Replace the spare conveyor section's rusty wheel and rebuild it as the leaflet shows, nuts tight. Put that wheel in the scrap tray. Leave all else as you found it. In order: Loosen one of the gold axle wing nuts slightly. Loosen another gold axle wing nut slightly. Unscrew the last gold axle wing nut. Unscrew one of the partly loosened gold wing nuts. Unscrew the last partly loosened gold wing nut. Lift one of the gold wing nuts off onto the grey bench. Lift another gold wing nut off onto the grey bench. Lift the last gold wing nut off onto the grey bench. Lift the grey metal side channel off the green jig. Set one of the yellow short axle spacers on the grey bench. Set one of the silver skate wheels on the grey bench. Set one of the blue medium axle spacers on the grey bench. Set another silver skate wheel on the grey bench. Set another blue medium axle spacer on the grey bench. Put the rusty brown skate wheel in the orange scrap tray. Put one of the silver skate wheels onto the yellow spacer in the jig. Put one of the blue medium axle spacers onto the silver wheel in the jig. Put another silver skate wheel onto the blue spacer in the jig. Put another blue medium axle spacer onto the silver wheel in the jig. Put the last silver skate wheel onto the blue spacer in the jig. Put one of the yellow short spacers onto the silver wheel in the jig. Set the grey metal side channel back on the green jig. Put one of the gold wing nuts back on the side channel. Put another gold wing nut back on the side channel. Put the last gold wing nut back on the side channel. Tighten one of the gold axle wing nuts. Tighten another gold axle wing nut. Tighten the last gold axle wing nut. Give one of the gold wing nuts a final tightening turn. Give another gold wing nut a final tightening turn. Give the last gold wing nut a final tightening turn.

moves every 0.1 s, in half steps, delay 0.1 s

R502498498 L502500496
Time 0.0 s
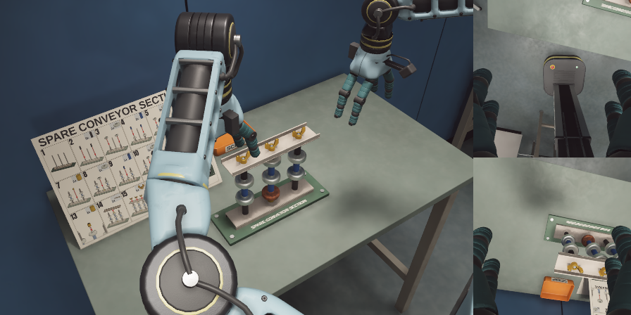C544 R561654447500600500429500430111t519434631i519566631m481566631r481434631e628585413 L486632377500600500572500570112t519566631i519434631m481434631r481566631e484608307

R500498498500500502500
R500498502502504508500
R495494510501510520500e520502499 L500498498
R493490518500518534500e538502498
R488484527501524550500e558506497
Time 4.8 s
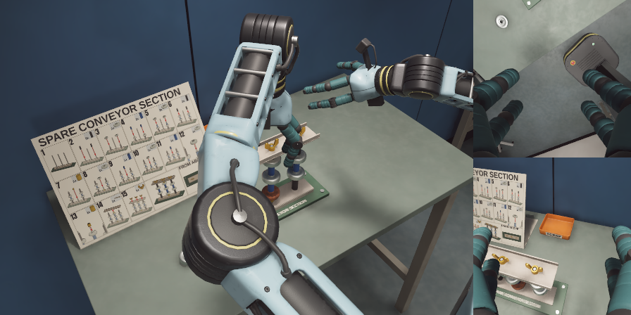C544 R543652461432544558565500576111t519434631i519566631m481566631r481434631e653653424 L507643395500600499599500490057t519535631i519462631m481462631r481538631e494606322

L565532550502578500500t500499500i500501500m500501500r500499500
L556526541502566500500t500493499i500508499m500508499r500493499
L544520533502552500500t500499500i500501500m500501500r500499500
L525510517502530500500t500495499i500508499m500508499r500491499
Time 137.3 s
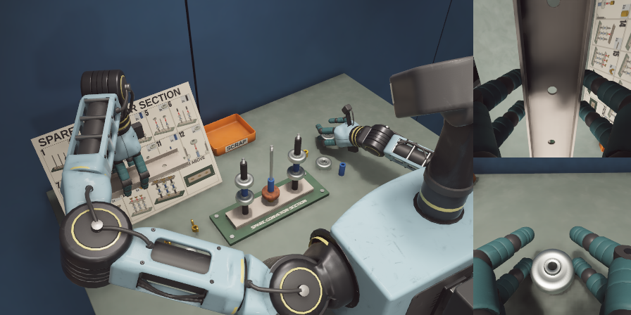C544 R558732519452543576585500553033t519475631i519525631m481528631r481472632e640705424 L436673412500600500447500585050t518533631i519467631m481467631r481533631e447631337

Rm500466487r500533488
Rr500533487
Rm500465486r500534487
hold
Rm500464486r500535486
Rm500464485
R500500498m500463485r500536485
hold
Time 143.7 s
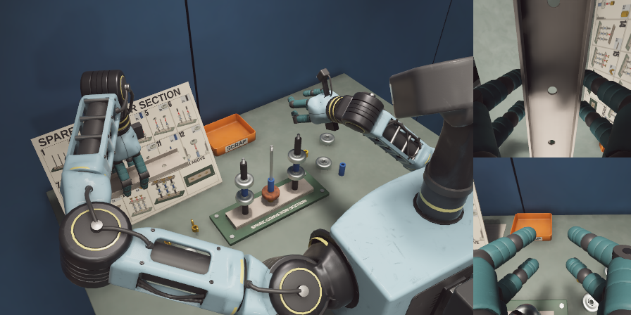C544 R529675475453544576585500553029t519477631i519523631m481523631r481478631e616701434 L435674412500600500447500585050t518533631i519467631m481467630r481533631e447631337

R428490398e409492485
R431500406e417494479
R441506418e433496478
R457528439e463506478
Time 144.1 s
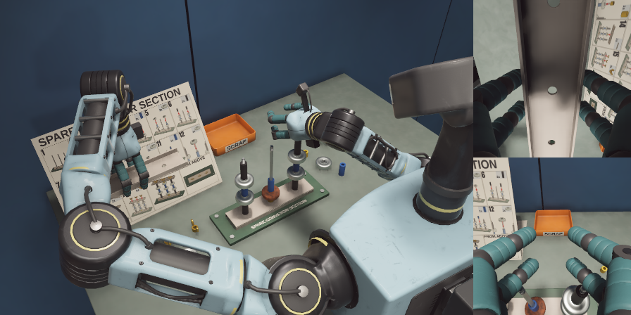C544 R516674458453543577585499553029t519477631i519523631m481523631r481478631e600700432 L435674412500600500447500585050t518533631i519467631m481467630r481533631e447631337

R474550458e493516480
R489576477e523528479
R499592490e541532480
R504602498e551532481
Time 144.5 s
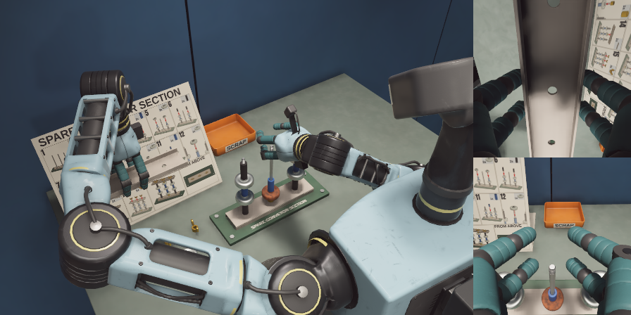C544 R511683451453543577585500553029t519477631i519523631m481523631r481478631e597702428 L435674412500600500447500585050t518533631i519467631m481467630r481533631e447631337

R504608498e551528481
R504608498e547526481
R504606498e541522480
R504592498e533518484
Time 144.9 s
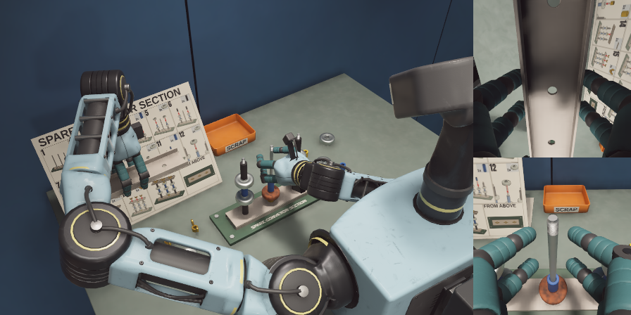C544 R511702451453543577585500553029t519477631i519523631m481523631r481478631e605707425 L435674412500600500447500585050t518533631i519467631m481467630r481533631e447631337

R504576498e525512487
R504548498
hold
hold
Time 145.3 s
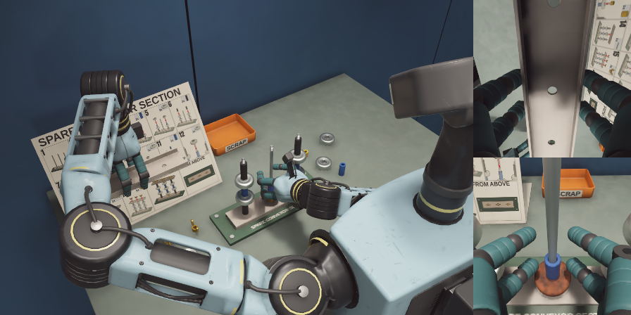C544 R511715451452543577585500553029t519477631i519523631m481523631r481478631e610710422 L435673412500600500447500585050t518533631i519467631m481467630r481533631e447631337

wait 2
Rt500504500i500495500m500496500r500504500
hold
Rt500504500m500496500
Rt500504500i500495500m500496500r500504500
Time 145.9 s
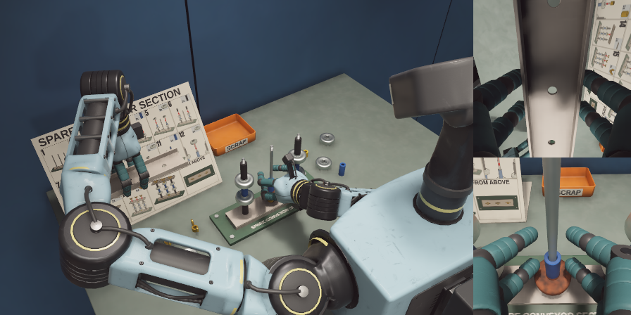C544 R511715451452543576585500553024t519480631i519520631m481520631r481480631e611710422 L435674412500600500447500585050t518533631i519467631m481467630r481533631e447631337

Rt500504500i500496500m500496500r500504500
Rt500504500i500495500m500496500
Rt500504500i500495500m500496500r500504500
Rt500504500i500496500m500496500r500504500
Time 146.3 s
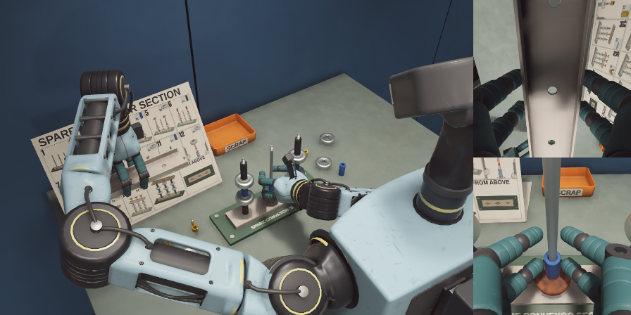C544 R511715451452543576585500553015t519484631i519516631m481517631r481483631e611710422 L435674412500600500447500585050t518533631i519467631m481467630r481533631e447631337

Rt500504500i500495500m500501500r500499500
Rt500504500i500495500m500501500
Rt500504500
Rt500504500i500495500
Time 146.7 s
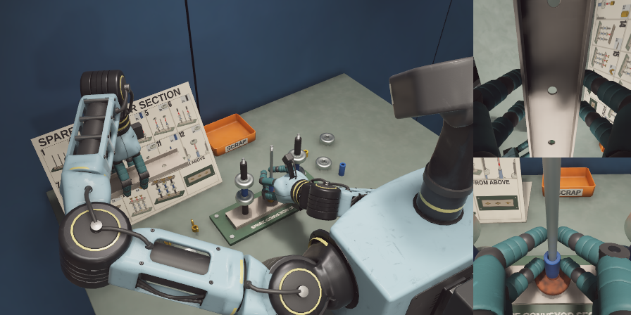C544 R511715451452543576585500553004t519489631i519510631m481516631r481484631e611710422 L435674412500600500447500585050t518533631i519467631m481467630r481533631e447631337

Rt500505500i500496500
Rt500503500i500498500m500499500
Rt500503499i500494498m500493498r500506499
Rt500503500i500497500m500495500r500504501
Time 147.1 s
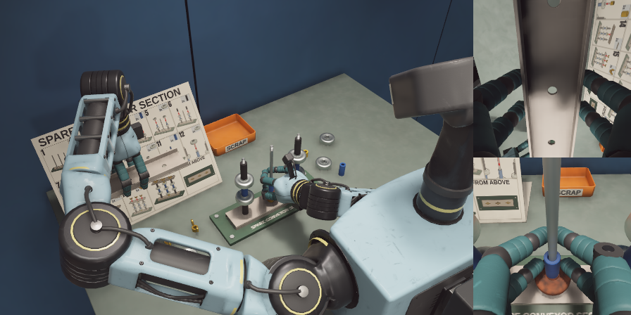C544 R511715451452544576585500553000t519493631i519507631m481516631r481483631e611710422 L435674412500600500447500585050t518533631i519467631m481467630r481533631e447631337

Rm500499500
Rt500503499i500495498m500496499r500503499 Lt500480496i499531490m499531490r499469490
Rt500504498i500494497m500495498r500504498
hold
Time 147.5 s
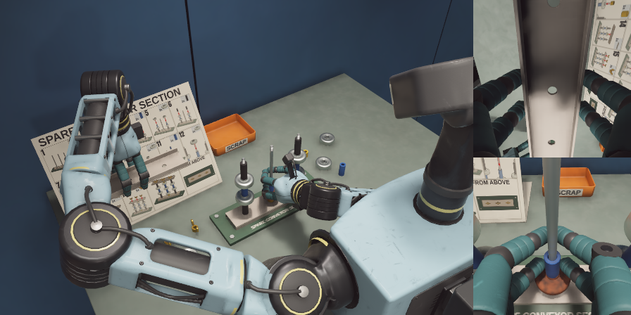C544 R511715451452544576585500553000t519494632i519507632m481515632r481485632e611710422 L435673412500600500447500585050t518533631i519467631m481467630r481533631e447631337

hold
Rt500503498
R504486500
R504464500
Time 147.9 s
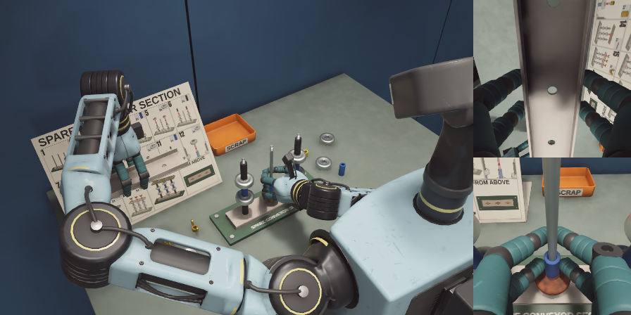C544 R511715451452544576585500553000t519494631i519506632m481515631r481485631e611710422 L435674412500600500447500585049t518533631i519467631m481467630r481533631e447631337

R502440500 Lt500481496i499530490m499530490r499470490
R502422498e471486514
R502412498e467482518
R502410498t500502498i500495497e463478520
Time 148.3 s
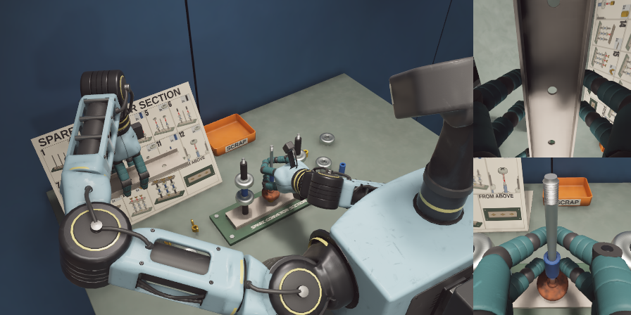C544 R511707451452544576585500553000t519494631i519506631m481515631r481485631e608709423 L435674412500600500447500585050t518533631i519467631m481467630r481533631e447631337

R502410500e459476518
R504408500t500502499i500496498e457474518
R504408500e453472515 Li499531490m499531490r499469490
R502408500e451470515
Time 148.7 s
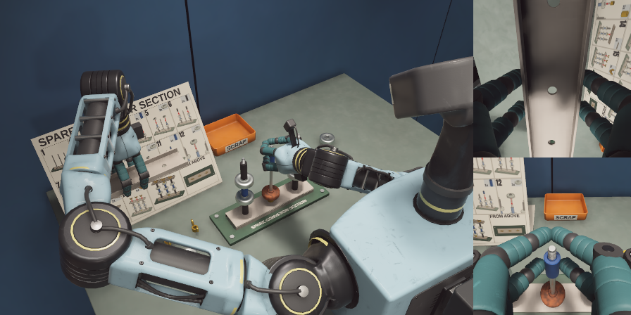C544 R511689451452544576585500553000t519493630i519506631m481515631r481485631e601705427 L435674412500600500447500585050t518533631i519467631m481467630r481533631e447631337

R504412502e453468515
R510416505e459466516
R523432513e481474517
R543454526e511488519
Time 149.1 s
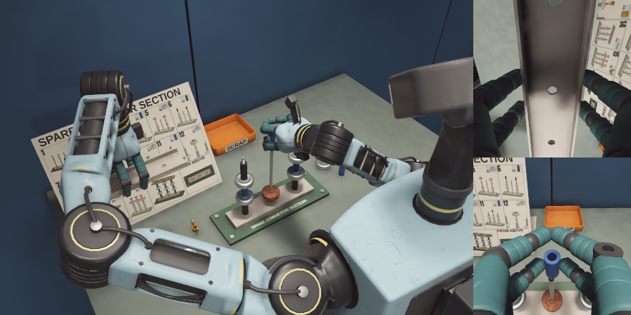C544 R512674452452544576585500553000t519493631i519506631m481515631r481485631e594700429 L435674412500600500447500585050t518533631i519467631m481467630r481533631e447631337

R568478544e547504519
R591494561e579514519
R600512572e603520512
R602532576e618524501
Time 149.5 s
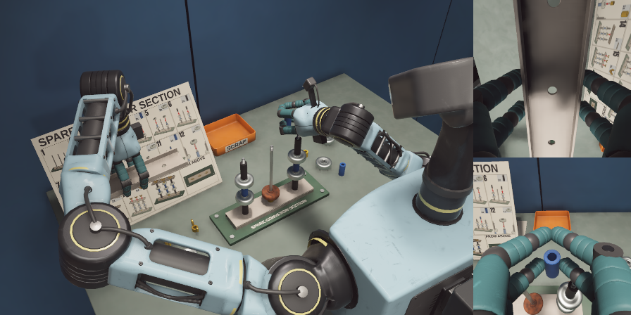C544 R523670460452544576584500554000t519493631i519506631m481515631r481485631e600699433 L435674412500600500447500585050t518533631i519467631m481467630r481533631e447631337

R592554575500502500500e625526485
R582574573i500497498e628524471
R574586568e624516463
R572592566t500502499e619508459
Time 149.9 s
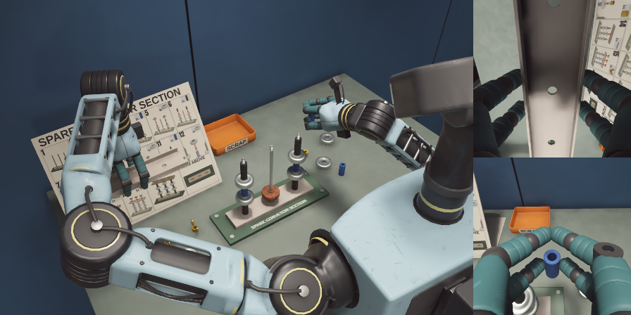C544 R538680474452544576585500553000t519493631i519506631m481515631r481485631e621704431 L436673412500600500447500585050t518533631i519467631m481467630r481533631e447631337

R570594566e609498458
R570594566
R570594566
R572594566
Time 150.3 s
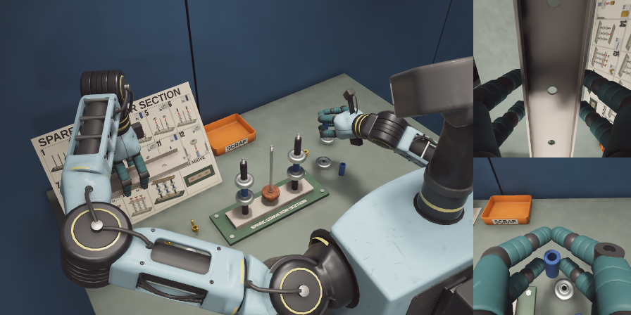C544 R550697486452544576585500553000t519493630i519506630m481515631r481485631e641704424 L436673412500600500447500585050t518533631i519467631m481467630r481533631e447631337

R570594568
R570592568e549480481 Li499530490m499530490r499469490
R567588562 Li499530490m499530490r499469490
R559582553 Li499530490m499531490r499469490
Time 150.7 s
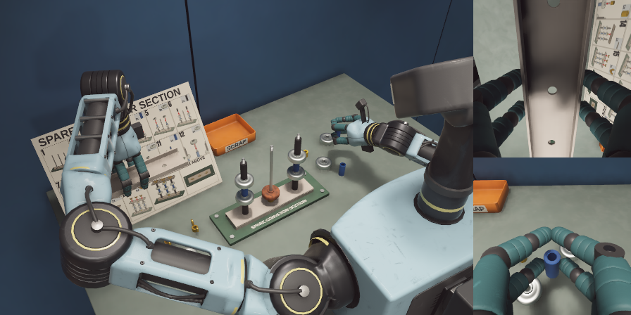C544 R562713498452544576585500553000t519493630i519506630m481515631r481485631e653701418 L436674412500600500447500585050t518533631i519467631m481467630r481533631e447631337

R544578539
R527574522
R512562509 Li499530490m499531491r499469490
R504544500 Li499530490m499531491r499469490
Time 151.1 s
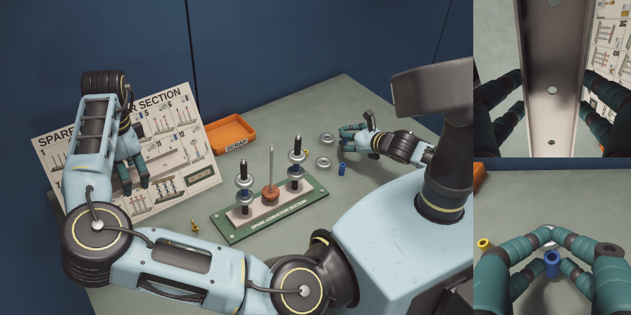C544 R569727505452544576585500553000t519493630i519506630m481515631r481485631e656701415 L436673412500600500447500585050t518533631i519467631m481467630r481533631e447631337

R502524498 Li499530490m499531490r499469490
R502510496
Li499530490m499531490r499469490
hold
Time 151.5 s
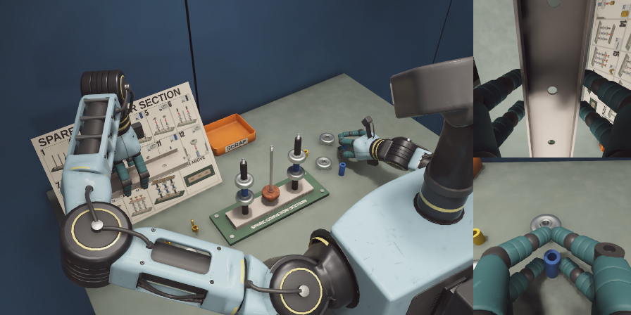C544 R569732505452544576585500553000t519493630i519506630m481515631r481485631e654703414 L436673412500600500447500585050t518533631i519467631m481467630r481533631e447631337

hold
Rt500500499i500498499m500497499r500502499
Rt500493500i500507500m500501499r500498499
Rt500485501i500516501m500507500r500494500
Rt500484501i500518501m500508500r500493500 Li499530490m499531490r499470490
Rm500507500r500494500 Li499530490m499531490r499470490
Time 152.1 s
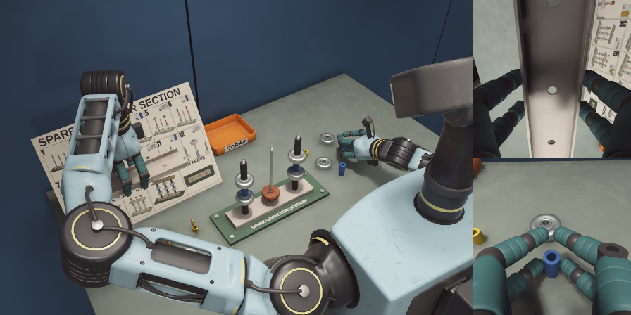C544 R569732505453544576585500553008t519487631i519511631m481516631r481483631e654703414 L436673412500600500447500585050t518533631i519467631m481467630r481533631e447631337

Rt500495500i500506500m500504500r500496500 Li499530490m499531490r499469490
Rt500499500 Li499530490m499531490r499469490
Li499530490m499531490r499469490
Li499530490m499531490r499469490
Rt500501500i500499500 Li499530490m499531490r499469490
Li499530490m499531490r499469490
Li499530490m499531490r499469490
Li499530490m499531490r499469490
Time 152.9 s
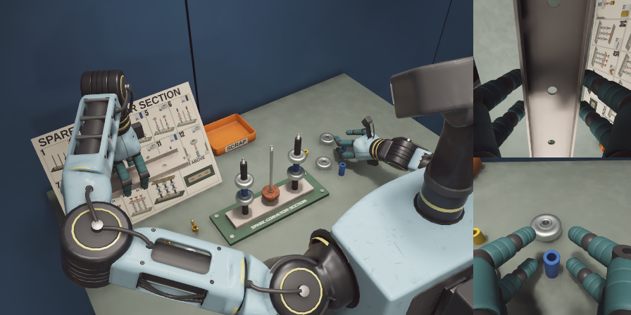C544 R569732505453544576585500553029t519477631i519523631m481523631r481477631e654703414 L436673412500600500447500585050t518533631i519467631m481467630r481533631e447631337

Li499530490m499531490r499469490
R502486498t500488500i500512500m500512500r500488500 Li499530490m499530490r499469490
R500466498t500486500i500514500m500514500r500486500e511482517 Li499530490m499530490r499469490
R495442490e513478521 Li499530490m499531490r499469490
R483426477 Li499530490m499531490r499469490
R470414462 Li499530490m499531490r499469490
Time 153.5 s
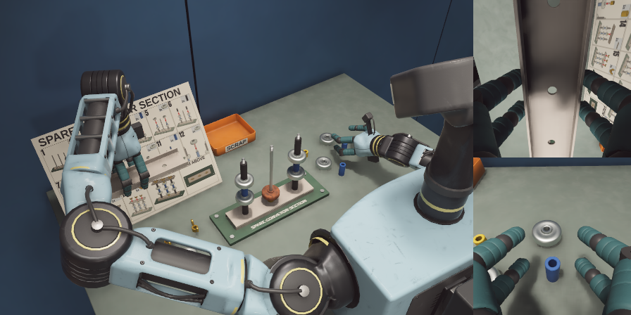C544 R569728505453544576585500553050t519466631i519532631m481532631r481467631e656701415 L436673412500600500447500585050t518533631i519467631m481467630r481533631e447631337

R457408447 Li499530490m499531490r499469490
R447404439 Li499530490m499530490r499469490
R444404433e462510526 Li499530490m499530490r499469490
R444402433 Li499530490m499530490r499469490
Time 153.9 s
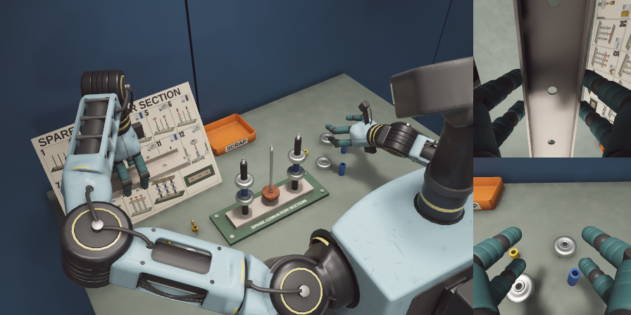C544 R563714498453544576585500553057t519463631i519536631m481536631r481463631e654701417 L436673412500600500447500585050t518533631i519467631m481467630r481533631e447631337

R444402433 Li499530490m499531491r499469490
R444402433 Li499530490m499531491r499469490
R444402433e413508545 Li499530490m499531490r499469490
R444404433e403500549 Li499530490m499531490r499469490
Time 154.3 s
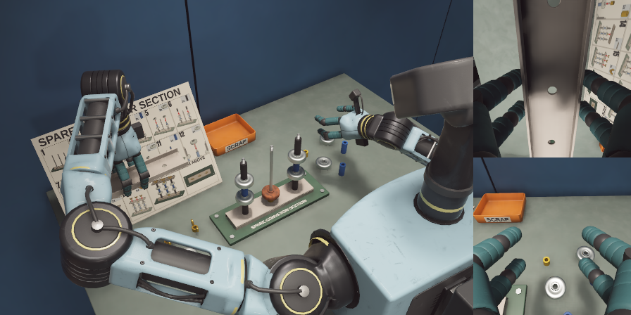C544 R552695485453544577585500553057t519463631i519537631m481537631r481463631e644704423 L436673412500600500447500585050t518533631i519467631m481467630r481533631e447631337

R442406433e393492550 Li499530490m499530490r499469490
R434418430e381490543 Li499530490m499530490r499469490
R422436427e374486531 Li499530490m499530490r499470490
R410460425e375486517 Li499530490m499530491r499470490
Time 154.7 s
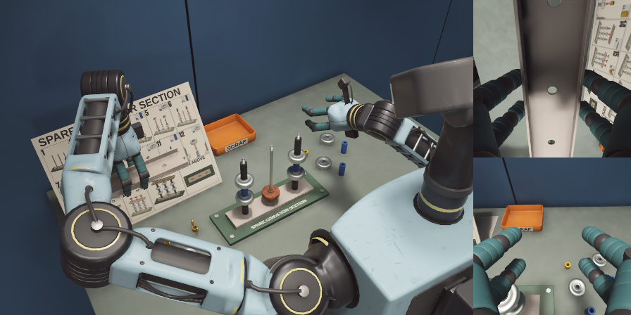C544 R541679473453544577585500552057t519463631i519537631m481537631r481463631e626703431 L436673412500600500447500585050t518533631i519467631m481467630r481533631e447631337

R402478426e382486503 Li499530490m499530491r499469490
R402492428e392486494 Li499530490m499531490r499469490
R408498433e405486487 Li499530490m499531490r499469490
R423510441e429492482 Li499530490m499531490r499469490
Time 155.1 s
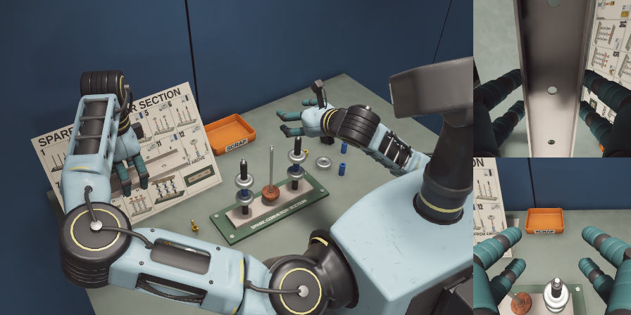C544 R524673460453544577585500552057t519463631i519537631m481537631r481463631e605701433 L435674412500600500447500584050t518533631i519467631m481467630r481533631e447631337

R443528455e459502480 Li499530490m499530491r499469490
R466554472e493516480 Li499530490m499530491r499469490
R485578485e525528479 Li499530491m499530491r499470490
R498594494e543534480 Li499530490m499530490r499470490
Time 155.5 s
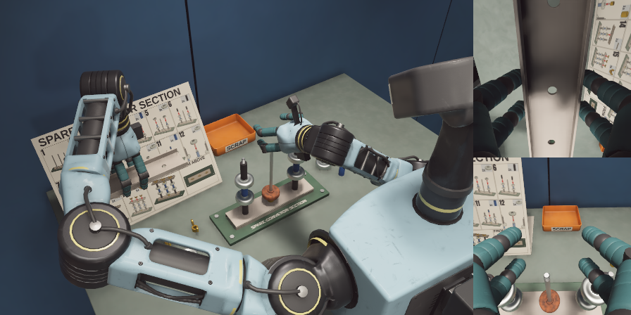C544 R512678452453544577585500552057t519463631i519537631m481537631r481463631e595700430 L435674412500600500447500585050t518533631i519467631m481467630r481533631e447631337

R504604498e551532481 Li499530490m499530490r499470490
R504608498e551530481 Li499530490m499530491r499469490
R504608498e547526481 Li499530490m499531491r499469490
R504608498e541522480 Li499530490m499531491r499469490
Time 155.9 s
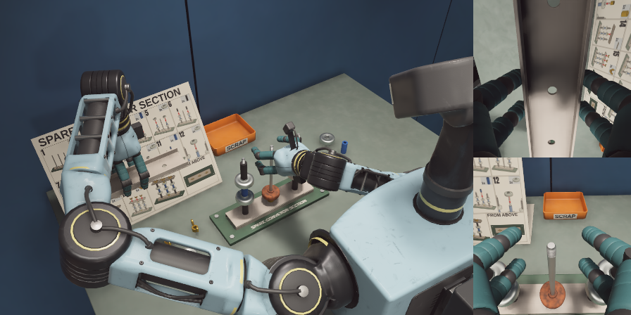C544 R511695451453544577585500553057t519463631i519537631m481537631r481463631e603706426 L436673412500600500447500585050t518533631i519467631m481467630r481533631e447631337

R504606498e535522476 Li499530491m499531491r499469490
R504598498e530528464 Li499530490m499530490r499469490
R504586498e524526461 Li499530490m499530490r499470490
R504562496 Li499530490m499530490r499470490
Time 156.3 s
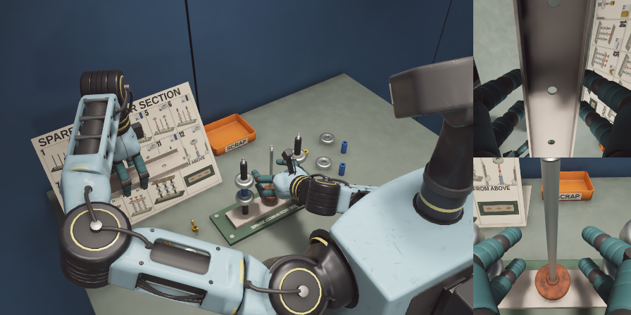C544 R511712452453544577585500553057t519463631i519537631m481537631r481463631e610710422 L435674412500600500447500585050t518533631i519467631m481467631r481533631e447631337

R504534496 Li499530491m499530491r499470490
Li499530491m499530491r499470490
Li499530491m499530491r499469490
Li499530490m499530490r499470490
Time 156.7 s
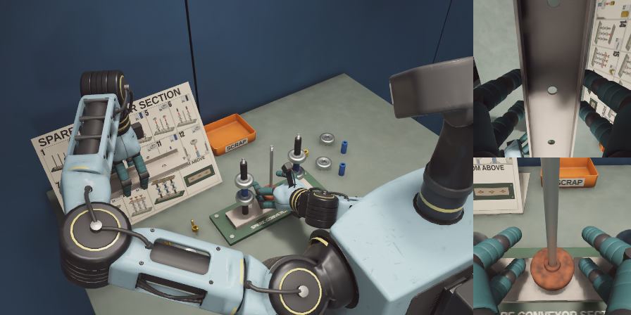C544 R511723451453544576585500553057t519463631i519537631m481537631r481463631e612713418 L435674412500600500447500585050t518533631i519467631m481467631r481533631e447631337

Li499530490m499530490r499470490
Rt500512500i500488500m500488500r500512500 Li499530491m499530491r499470490
Li499530491m499530491r499470490
Rt500502500i500498500m500498500r500502500 Li499530491m499530491r499469490
Rt500505498i500490497m500489497r500511497 Li499530490m499530490r499470490
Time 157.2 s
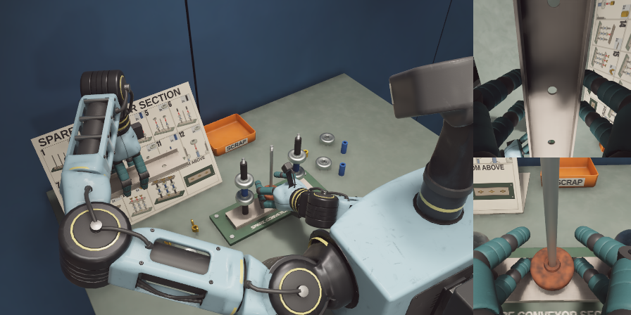C544 R511723451453544576585500553039t519473631i519528631m481530631r481470631e612713418 L435674412500600500447500585050t518533631i519467631m481467631r481533631e447631337

Rt500513496i500478493m500475493r500525493 Li499530491m499530491r499470490
Rt500523492i500465485m500463485r500537485 Li499530491m499530491r499470490
Rt500520492i500470485m500461483r500539483 Li499530491m499530491r499470490
Rt500507497i500488494m500467487r500533487 Li499530491m499530491r499470490
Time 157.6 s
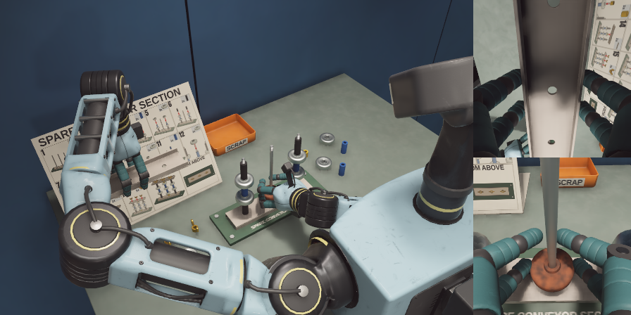C544 R511723451453544576585500553001t519488626i519505623m481529631r481471631e612713418 L435674412500600500447500585050t518533631i519467631m481467631r481533631e447631337

Rt500485506i500524509m500495500r500505500 Li499530491m499530491r499470490
Ri500523509 Li499530491m499530491r499470490
Ri500522508m500493501r500507501 Li499530491m499530491r499470490
Ri500509503m500491500r500509500 Li499530491m499530491r499470490
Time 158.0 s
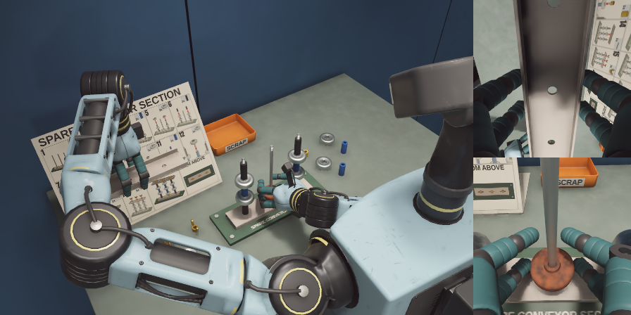C544 R511723451453544576585500553025t519478630i519520630m481530631r481470631e612713418 L435673412500600500447500585050t518533631i519467631m481467631r481533631e447631337

Rr500510500 Li499530491m499530491r499470490
Rm500489499r500511499 Li499530491m499530491r499470490
Rm500488498r500512498 Li499530491m499530491r499470490
R502496500m500487497r500513497 Li499530491m499530491r499470490
R502476500m500486497 Li499530491m499530491r499470490
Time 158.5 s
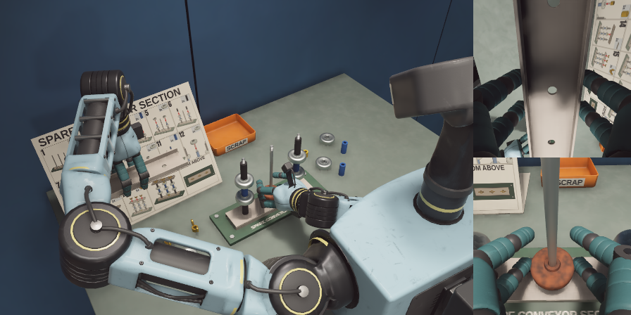C544 R511722451453544576585500553033t519476631i519525631m481530633r481470633e612713418 L435674412500600500447500585050t518533631i519467631m481467631r481533631e447631337

R502454500m500486496r500514496 Li499530491m499530491r499470490
R504430500m500485496r500515496 Li499530491m499530491r499470490
R504418500m500484495r500516495e477488517 Li499530491m499530491r499470490
R504412498m500483495e471484520 Li499530491m499530491r499470490
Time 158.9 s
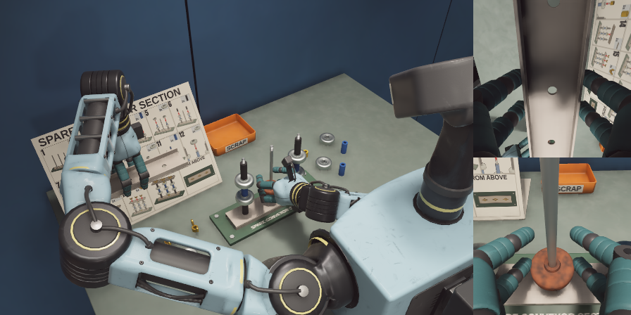C544 R511718451453544576585500553033t519476631i519525632m481529632r481471632e611712418 L435674412500600500447500585050t518533631i519467631m481467631r481533631e447631337

R502410498500500500500m500482495r500518495e465482520 Li499530491m499530491r499470490
R502410498e463482518 Li499530491m499530491r499470490
R502410500m500481495r500519495e459480518 Li499530491m499530491r499470490
R504410500m500480494r500520494e457478518 Li499530491m499530491r499470490
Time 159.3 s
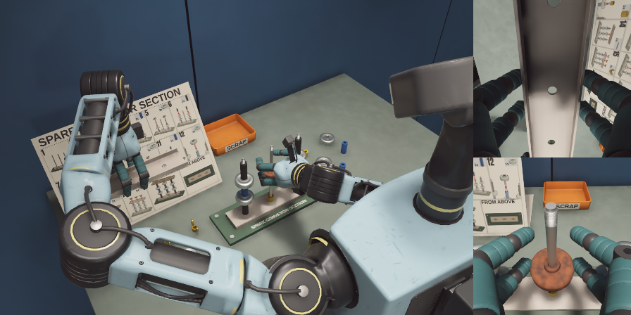C544 R511701451452544576585500553033t519476631i519525632m481529632r481471632e605709422 L435674412500600500447500585050t518533631i519467631m481467631r481533631e447631337

R504410500r500521494e455476517 Li499530491m499530491r499470490
R504410498m500479494r500522494e453472515 Li499530491m499530491r499470490
R502410500m500478494e451468515 Li499530491m499530491r499470490
R504418508m500477493r500523493e457468518 Li499530491m499530491r499470490
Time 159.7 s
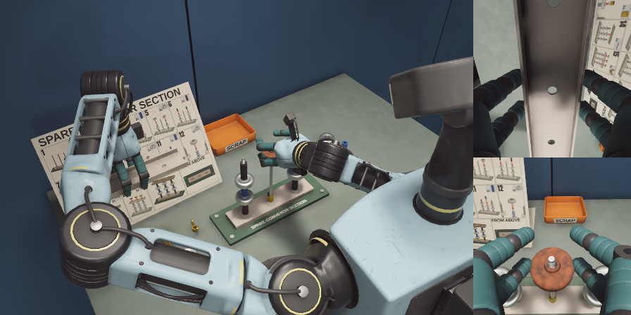C544 R511685452452544576585500553033t519476631i519525632m481529632r481471632e598705425 L435674412500600500447500585050t518533631i519467631m481467631r481533631e447631337

R507430522r500524493 Li499530491m499530491r499470490
R509452549m500476493r500525493 Li499530491m499530491r499470490
R512470575m500475492 Li499530491m499530491r499470490
R514482601m500474492r500526492e524484529 Li499530491m499530491r499470490
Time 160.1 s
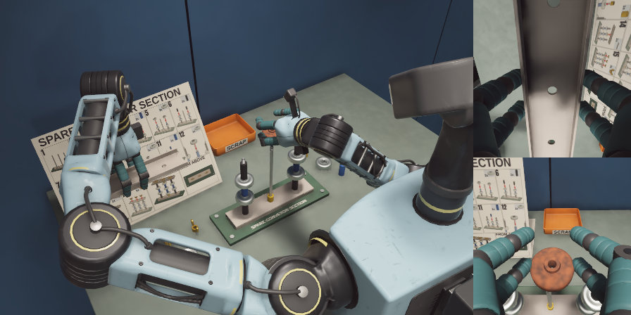C544 R511674454452544576585500553033t519476631i519525632m481529632r481471632e592700428 L435674412500600500447500585050t518533631i519467631m481467631r481533631e447631337

R517486615r500527492e528482532 Li499530491m499530491r499470490
R518488607m500473491r500528491e526482530 Li499530491m499530491r499470490
R515492585m500472491e519486521 Li499530491m499530491r499470490
R509494549r500529490 Li499530491m499530491r499470490
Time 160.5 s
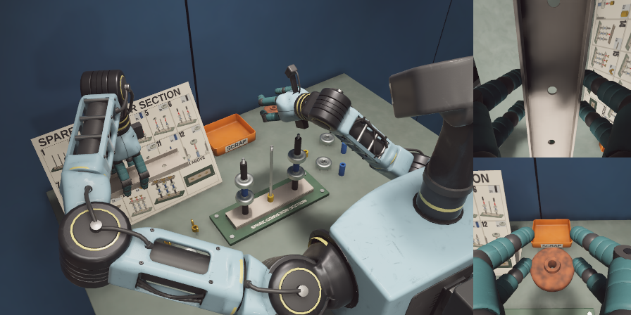C544 R513670474453545576585500553033t519476631i519525632m481529632r481471632e596697433 L435674412500600500447500585050t518533631i519467631m481467631r481533631e447631337

R507496520m500471490 Li499530491m499530491r499470490
Rm500470490r500530490 Li499530491m499530491r499470490
Rm500470489r500531489 Li499530491m499530491r499470490
Rm500469489 Li499530491m499530491r499470490
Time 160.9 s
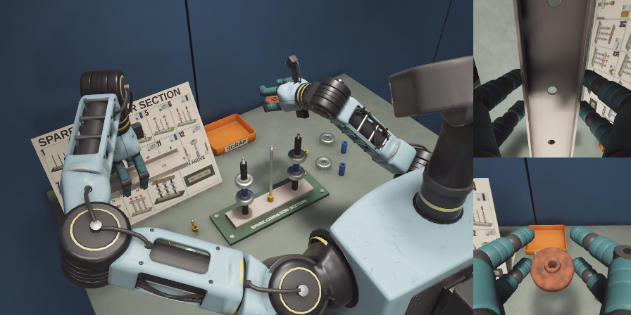C544 R514670480452544576585500553033t519476631i519525632m481529632r481471632e597696434 L435674412500600500447500585050t518533631i519467631m481467631r481533631e447631337

Rm500468488r500532488 Li499530491m499530491r499470490
Rr500533488 Li499530491m499530491r499470490
Rm500467488 Li499530491m499530491r499470490
R504500498m500466487r500534487 Li499530491m499530491r499470490
Li499530491m499530491r499470490
Rm500465486r500535486 Li499530491m499530491r499470490
Rm500464486 Li499530491m499530491r499470490
Rr500536486 Li499530491m499530491r499470490
Rm500463485r500537485 Li499530491m499530491r499470490
Li499530491m499530491r499470490 B501497504
